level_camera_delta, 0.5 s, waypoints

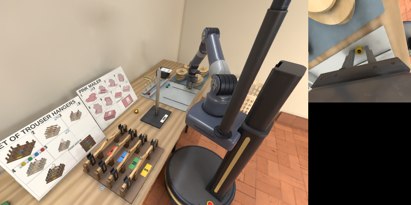R 358 749 1239, 0 100 1, 72 1 -70, 35. Base. Camera 776, 2 60 80, 100 -4 0

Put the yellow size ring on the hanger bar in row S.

R500505501500500500465
